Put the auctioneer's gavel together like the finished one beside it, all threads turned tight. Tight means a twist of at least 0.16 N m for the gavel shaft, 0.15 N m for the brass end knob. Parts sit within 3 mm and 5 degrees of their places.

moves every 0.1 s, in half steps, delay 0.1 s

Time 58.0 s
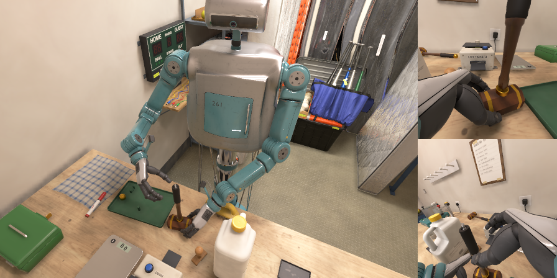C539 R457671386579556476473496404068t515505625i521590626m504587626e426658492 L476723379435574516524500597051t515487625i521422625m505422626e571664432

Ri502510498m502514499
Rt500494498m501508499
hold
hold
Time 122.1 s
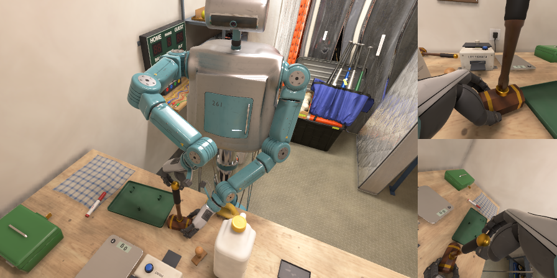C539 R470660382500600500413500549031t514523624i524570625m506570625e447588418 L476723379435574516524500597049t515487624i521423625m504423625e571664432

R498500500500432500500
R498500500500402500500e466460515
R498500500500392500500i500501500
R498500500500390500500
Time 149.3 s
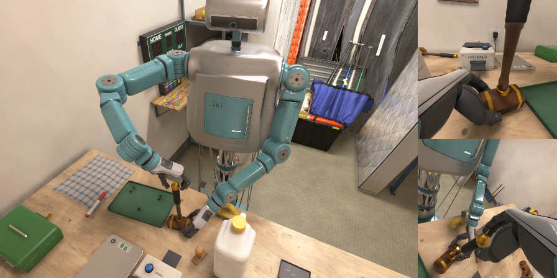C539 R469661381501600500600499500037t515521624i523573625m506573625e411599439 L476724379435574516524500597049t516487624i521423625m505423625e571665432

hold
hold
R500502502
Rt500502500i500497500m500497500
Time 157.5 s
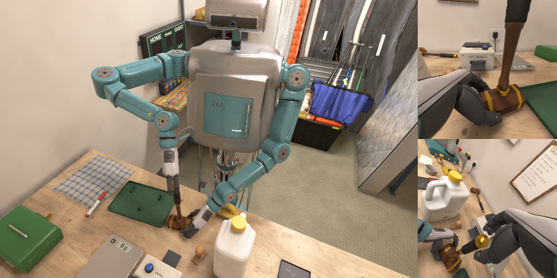C539 R469659382500600500505500400050t514514625i524579626m506580625e407594444 L476724379435574516524500597053t516489624i521421625m504421626e571664432

R482462506501502496500t501494500i500506500m500506500 Lt500502500i500498500m500498500
R467466511500506490500 Lt500505500i500495500m500494500
R448476521500508482500 Lt500508500i500489500m500490500
R432486530499508475500e445502592 Lt500501500i500496500m500497500
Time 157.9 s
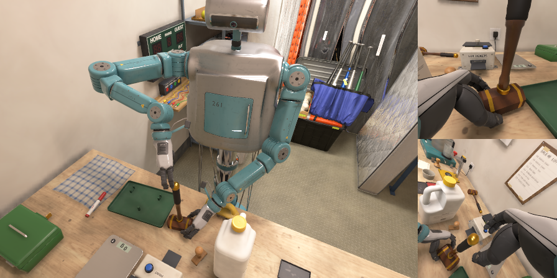C539 R465651384506600500502499400060t515509625i524584626m506585625e403591449 L476724379435574516524500597060t516492624i521417625m504417626e571664432

R419492533500510471500e448504607 L500494500t500503500i500494500m500495500
R415496534501510469500 L504490499t500502500m500497500
R421498532500510473500 L509482498
R432500528501510478500 L511470498
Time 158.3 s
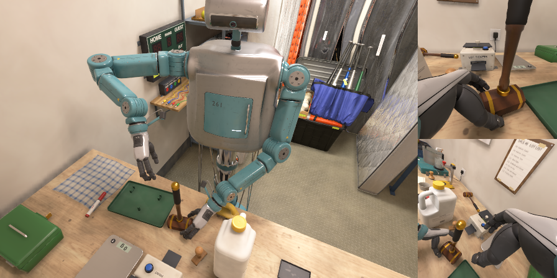C539 R448649392527596498495499400062t515508625i524585626m506586625e393592472 L477723379435574516524500597071t515496624i521410625m504411626e572664432

R451500520500506484500 L516460500
R469500512500504490500 L522456503
R485500505501502494500 L524456513
L527460524
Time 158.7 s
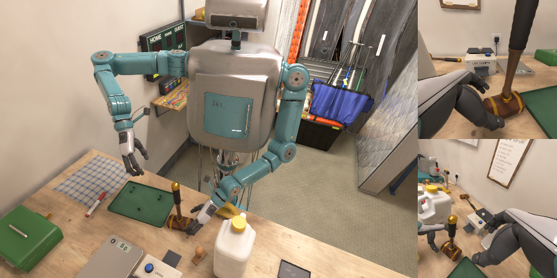C539 R439649395537593496490499400062t515508625i524585626m506586625e391594486 L480715379435574516524500597072t515497624i521409625m504410626e578665433

L528466531
L525474534
L518482529
L512490519
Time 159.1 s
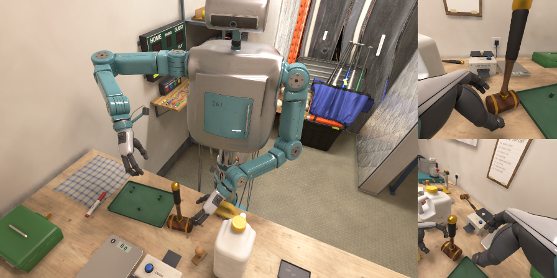C539 R439649396538593496490500400062t515508625i524585626m506586625e391594486 L486707385435574516524500597072t515497624i521409625m504410626e586667439

L504496509
L502500502
hold
hold
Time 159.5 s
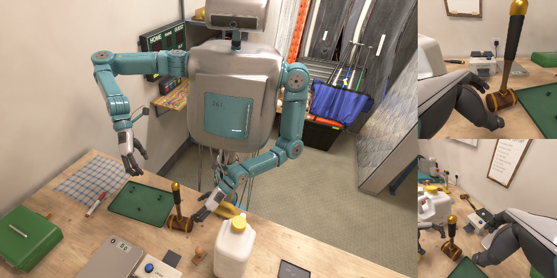C539 R439649396537593496490500400062t515508625i524585626m506586625e391594486 L488706388435574516524500597072t515497624i521409625m504410626e588667441

hold
hold
hold
hold
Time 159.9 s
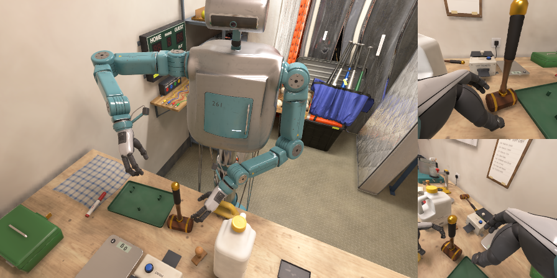C539 R439649396537593496490500400062t515508625i524585626m506586625e391594486 L488706388435574516524500597072t515497624i521409625m504410626e588667441

hold
hold
hold
hold
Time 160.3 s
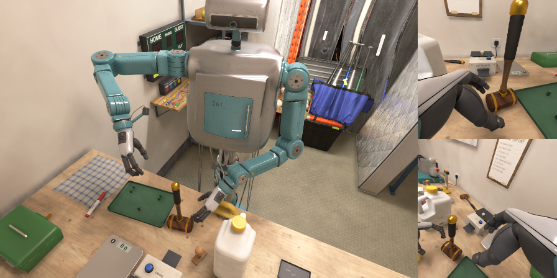C539 R439649396537593496490500400062t515508625i524585626m506586625e391594486 L488706388435574516524500597072t515497624i521409625m504410626e588667441

done
